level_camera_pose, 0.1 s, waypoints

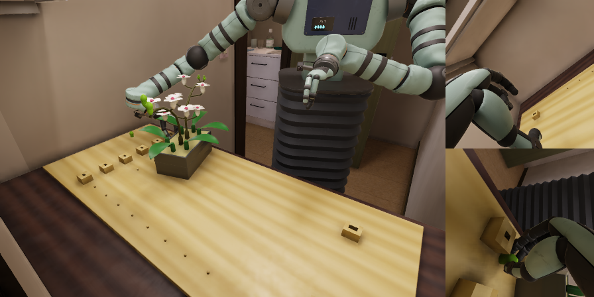R -209 438 882, 26 87 -43, 85 0 52, 9, tips 13 26 105, 21 49 106, 5 48 105. L 207 217 596, -28 88 -39, 40 48 78, 39, tips 13 -4 96, 13 -75 97, 5 -36 62. Base. Camera 474, -1 49 87, 100 3 0
R448610471526587457585500552009t500500500i500500500m500500500 L552554399472588461540548578039t500500500i500500500m500500500 B500500500

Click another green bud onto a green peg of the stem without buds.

R448609471526587458585500552000t501509498i499494498m500496498 Lt500499500
